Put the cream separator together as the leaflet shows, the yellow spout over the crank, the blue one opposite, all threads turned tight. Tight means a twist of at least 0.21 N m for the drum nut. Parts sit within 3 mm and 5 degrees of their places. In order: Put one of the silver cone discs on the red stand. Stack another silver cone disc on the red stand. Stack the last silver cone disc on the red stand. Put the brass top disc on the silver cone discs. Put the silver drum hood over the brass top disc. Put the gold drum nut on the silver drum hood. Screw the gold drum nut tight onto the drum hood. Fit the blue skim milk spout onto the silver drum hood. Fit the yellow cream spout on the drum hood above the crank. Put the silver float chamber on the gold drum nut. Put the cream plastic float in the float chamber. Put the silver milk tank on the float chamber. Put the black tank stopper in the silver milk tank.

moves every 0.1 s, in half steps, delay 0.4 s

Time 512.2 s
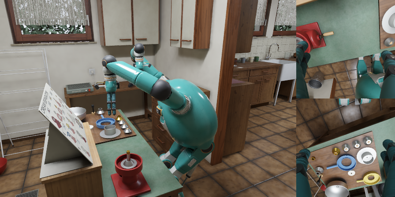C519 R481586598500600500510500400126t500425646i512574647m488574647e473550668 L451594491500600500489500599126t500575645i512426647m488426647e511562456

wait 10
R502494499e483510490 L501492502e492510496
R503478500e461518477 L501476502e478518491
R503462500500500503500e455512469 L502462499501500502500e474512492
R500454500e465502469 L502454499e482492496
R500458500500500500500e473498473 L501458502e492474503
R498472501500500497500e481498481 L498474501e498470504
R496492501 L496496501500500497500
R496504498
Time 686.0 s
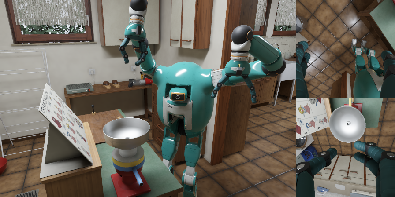C519 R479531458487596476592521534030t500476645i512523647m488523647e487516533 L584564438500600501407500537126t500575645i512426647m488426647e640539473

R449552592505508494500e395506590
R444556603508512494500 L498498501
R445558605510512493500
R445558605508512491500
R444558603510514490500e437530596
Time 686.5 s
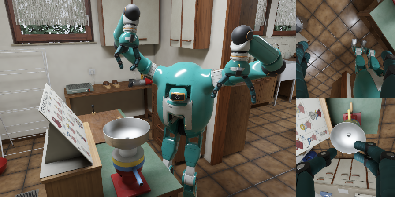C519 R471539474489597478594518529030t500476645i512523647m488523647e460518546 L584564438500600501407500537126t500575645i512426647m488426647e640539473

R443558604511516492500
R443558604512516493500
R444560603512516493500
R443558601511516492500
R443558601510516493500
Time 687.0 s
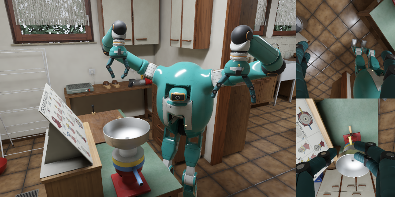C519 R456555502493599486598509517030t500476645i512523647m488523647e437525572 L584564438500600501407500537126t500575645i512426647m488426647e639539473

R443558604509518496500
R444558603508518497500
R444558603505518496500
R443558601503518498500
R441558603502518499500
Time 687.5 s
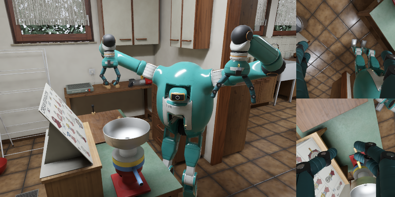C519 R441572531498600496600502503030t500476645i512523647m488523647e428536599 L584564438500600501407500537126t500575645i512426647m488426647e639539473

R443558604500518500500
R444558603501518502500e548526592
R444558603501518502500
R443558601500518500500
R443560604500518500500
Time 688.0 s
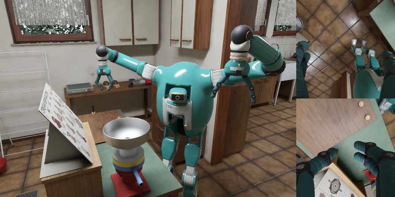C519 R426588559501600499599499485030t500476645i512523647m488523647e433544629 L584564438500600501407500537126t500575645i512426647m488426647e639539473

R443558604501516502500e550514550
R443558604501516502500e542514541
R441558603500516500500e535512531
R441558603500516500500e528508524
R443560604501516502500e519510516
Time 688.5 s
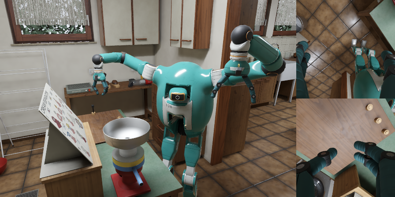C519 R411604588500600499595499469030t500476645i512523647m488523647e447549651 L584564438500600501407500537126t500575645i512426647m488426647e639539473

R444558603501514502500e511510512
R444558603501514502500e500504500
R445558600501514502500e490488490
R447556596501512502500e480492483
R452546583501508502500
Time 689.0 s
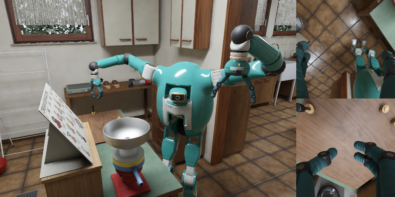C519 R396620617501600499589499455030t500476645i512523647m488523647e456553659 L584564438500600500407500537126t500575645i512426647m488426647e639539473

R463538567501506502500
R472526550
R480518534501504502500
R490510517
hold
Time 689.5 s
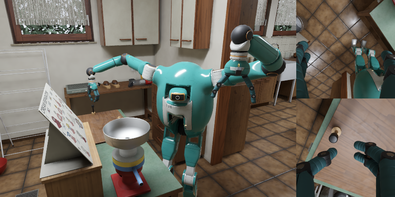C519 R382635642501600499585499447030t500476645i512523647m488523647e452553656 L584564438500600500407500537126t500575645i512426647m488426647e639539473

hold
hold
R497510492
R493520488
R493532488
R496540491
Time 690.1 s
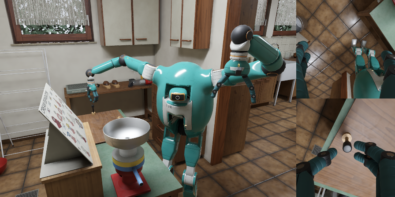C519 R379638648500600500583500445030t500476645i512523647m488523647e449555654 L584564438500600500407500537126t500575645i512426647m488426647e639539473

R498536494
R499526498
R500514500
hold
hold
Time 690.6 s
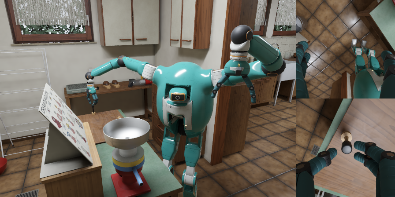C519 R378645646500600500583500445030t500476645i512523647m488523647e446557652 L584564438500600500407500537126t500575645i512426647m488426647e639539473

hold
R501502502t500504500i500495500m500495500
hold
R501502502t500504500i500495500m500495500
Rt500504500i500495500m500495500
Rt500504500i500495500m500495500
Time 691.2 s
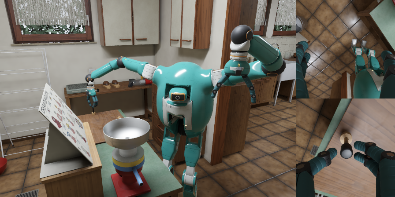C519 R378648646500600500583500445030t500476645i512523647m488523647e445558651 L584564438500600500407500537126t500575645i512426647m488426647e639539473

Rt500504500i500495500m500495500
Rt500504500i500495500m500495500
Rt500499500i500499500m500499500
Rt500504499i500497499m500497499
Rt500508496i500494497m500494497
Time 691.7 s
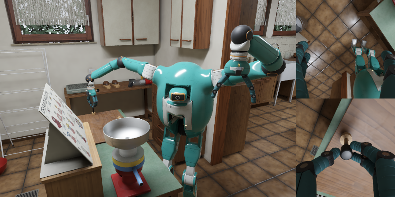C519 R378649646500600500583500445016t500482645i512515647m488515647e445558651 L584564438500600500407500537126t500575645i512426647m488426647e639539473

Rt500512496i500493497m500492497
Ri500493497
Ri500493497m500492497
hold
R500496500i500492497
R500484500t500510496
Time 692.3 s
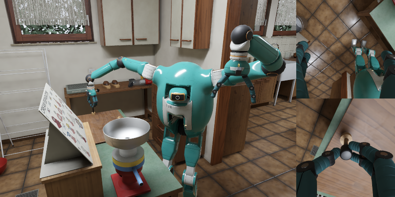C519 R378649646500600500583500445013t500484645i512513646m488513646e445558651 L584564438500600500407500537126t500575645i512426647m488426647e639539473

R500470500
R500452500
R502442499
R500448500
R500462500
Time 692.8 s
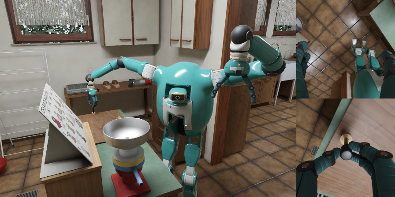C519 R378647646500600500583500445012t500484645i512513646m488513647e445558651 L584564438500600500407500537126t500575645i512426647m488426647e639539473

R500482500
hold
R500500500
hold
B500501501
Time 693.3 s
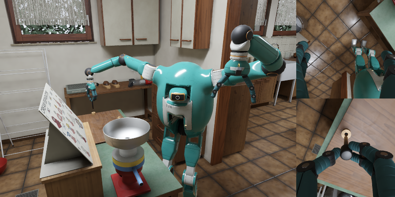C519 R378634646500600500583500445012t500484645i512513646m488513647e449554654 L584564438500600500407500537126t500575645i512426647m488426647e639539473

B503503511
B507508528
B511512544
B513514551
B512513547
B508510534
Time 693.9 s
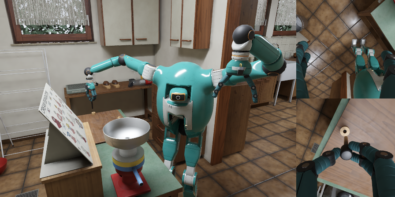C519 R377634641500600499584500446012t500484645i512513646m488513647e448554652 L587563438500600500406500535126t500575645i512426647m488426647e641539473

B503504515
hold
hold
hold
hold
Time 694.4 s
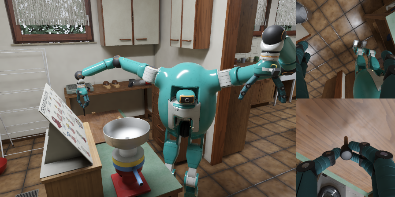C519 R372633604500600500592500460012t500484645i512513646m488513647e440554625 L612564436500600501402499520126t500575645i512426647m488426647e659539480

hold
hold
hold
hold
hold
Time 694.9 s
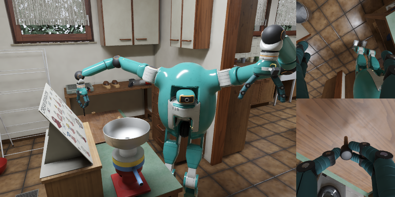C519 R372634605500600500592500460012t500484645i512513646m488513647e440554625 L611564436500600501402500520126t500575645i512426647m488426647e660539481

R508494487
R517486473500498500500
R528478457500496500500
R537470443500494500500
R548462423500492500500
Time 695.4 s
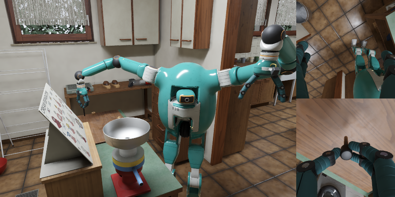C519 R372634605500600500592500460012t500484645i512513646m488513647e440554625 L611564436500600500402500520126t500575645i512426647m488426647e660539480

R555456413500490500500
R559452405499488498500
R561452401499488498500i500493498
R561452401500488497500e487496482
R562450402500486497500e481500477
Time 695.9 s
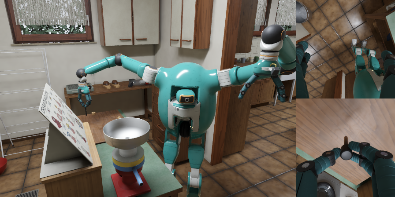C519 R382626589499600500594501465012t500484645i512513646m488513647e443550627 L611564436500600500402500520126t500575645i512426647m488426647e660539480

R561450401500486500500
R562450402500486500500
R562452402499484498500
R561452401499484498500
R561450401499484498500
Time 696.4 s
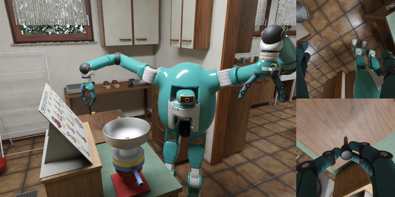C519 R398612562500600500597500477012t500484645i512513647m488513647e441548624 L611563436500600500402500520126t500575645i512426647m488426647e660539480

R561450401499484498500
R562450402500484500500
R562452402500484500500
R561452401500484500500
R559450402499484498500
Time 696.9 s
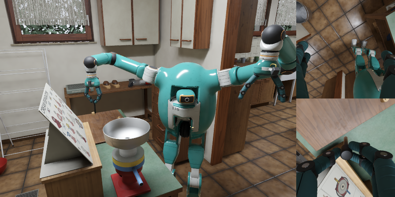C519 R414599535500600500600500491012t500484645i512513647m488513647e433546609 L611564436500600500402500520126t500575645i512426647m488426647e660539481

R561450401499484498500
R562454402500484500500e503480389
R562456402500484500500e515476389
R561456401500484500500e525476389
R563460399500484500500
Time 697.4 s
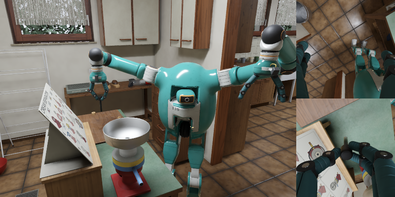C519 R431585508500600500600500506012t500484645i512513647m488513647e426543584 L611564436500600500402500520126t500575645i512426647m488426647e660539481

R563464397498486501500
R565470395498486501500
R566474394500486500500
R566486394500488500500e575490400
R565498395498488501500e585492403
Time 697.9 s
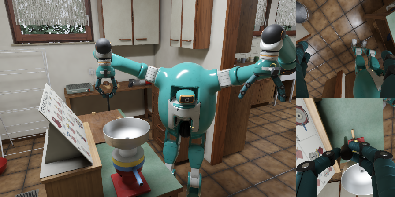C519 R447574481500600501598500521012t500484645i512513647m488513647e431538553 L611563436500600500402500520126t500575645i512426647m488426647e660539480

R561514398498490501500e588504410
R557530406497490500500e587516419
R544542425497492500500e568524440
R529542449
R514548472498498501500
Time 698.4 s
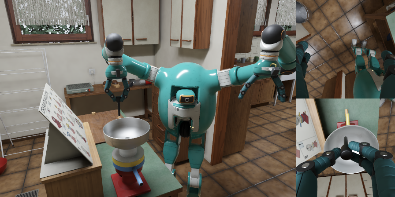C519 R465570452500600501595500532012t500484645i512513647m488513647e450535524 L611563436500600500402500520126t500575645i512426647m488426647e660539480

R508536487
R502518496
R500506500
hold
hold
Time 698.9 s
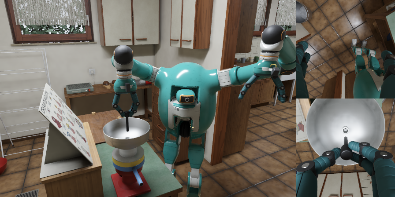C519 R474581437500600500593500537012t500484645i512513647m488513647e466540509 L611564436500600500402500520126t500575645i512426647m488426647e660539480

R495506511502500499500
R491512519502500496500
R490520517502500496500
R493526510
R498532504
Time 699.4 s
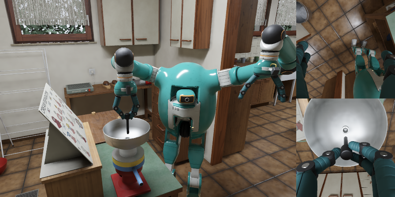C519 R474583438500600500593500537012t500484645i512513647m488513647e464542509 L611564436500600500402500520126t500575645i512426647m488426647e660539481

R500534500
R500534500
R500528500
hold
R500504500
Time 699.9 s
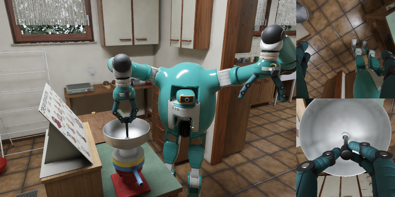C519 R473589440502600501593498537012t500484645i512513647m488513647e459544512 L611564436500600500402500520126t500575645i512426647m488426647e660539481

hold
hold
Rt500507497i500494498m500494498
Rt500503499i500498499m500498499
Rt500499500i500501500m500501500
Rt500498500i500502500m500502500
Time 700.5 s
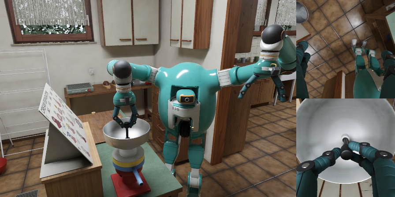C519 R472594440502600501593498537012t500484645i512513647m488513647e458547512 L611564436500600500402500520126t500575645i512426647m488426647e660539481

Rt500497500i500503500m500503500
Rt500496500i500504500m500504500
Rt500488500i500514500m500513500
Rt500485500i500517500m500516500
Rt500488500
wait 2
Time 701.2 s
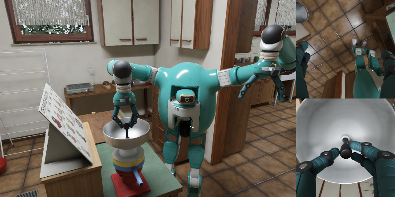C519 R472594440502600501593498537024t500478645i512519647m488519647e458547512 L611564436500600500402500520126t500575645i512426647m488426647e660539481

hold
hold
R500498500
hold
R500496500
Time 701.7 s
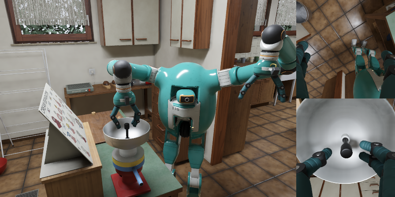C519 R472594440502600501593498537050t500466645i512533647m488532647e458547512 L611564436500600500402500520126t500575645i512426647m488426647e660539481

R500492500500500503500
R501474502e505480504
R501460504
R503458520
R508466538
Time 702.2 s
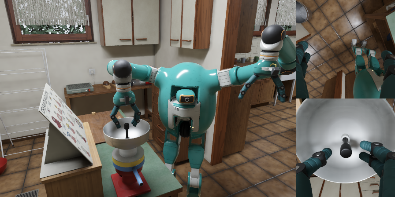C519 R472593440501600501593499537050t500466645i512533647m488533647e458547512 L611564436500600500402500520126t500575645i512426647m488426647e660539481

R513474562
R519482583
R522486601e442480570
R525490611e446480575
R526492613e452486570
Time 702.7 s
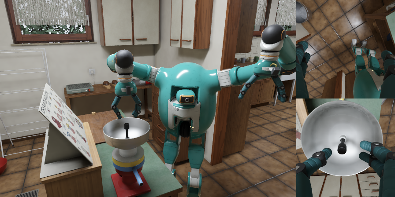C519 R474584446500600500593500537050t500466645i512533647m488533647e456542515 L611563436500600500402500520126t500575645i512426647m488426647e660539480

R525496605e460490564
R521496589
R516494573
R512498551
R508498534
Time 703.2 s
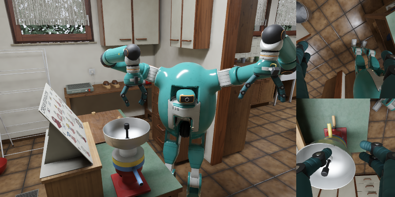C519 R481581476500600500593500537050t500466645i512533647m488533647e439537536 L611564436500600501402500520126t500575645i512426647m488426647e660539480

hold
R501500504
hold
hold
hold
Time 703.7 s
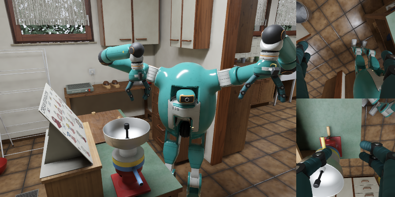C519 R484580489500600500593500537050t500466645i512533647m488533647e436536543 L611564436500600500402500520126t500575645i512426647m488426647e660539481

hold
hold
hold
hold
hold
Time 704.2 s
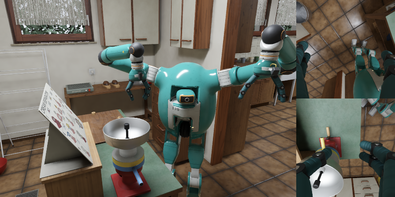C519 R484580489500600500593500537050t500466645i512533647m488533647e436536544 L611564436500600500402500520126t500575645i512426647m488426647e660539481

hold
hold
hold
hold
hold
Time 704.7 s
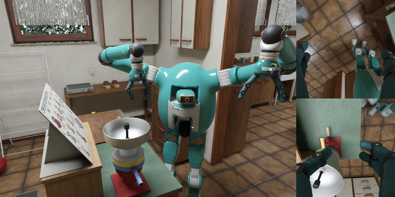C519 R484580489500600500593500537050t500466645i512533647m488533647e436536544 L611564436500600500402500520126t500575645i512426647m488426647e660539481

done
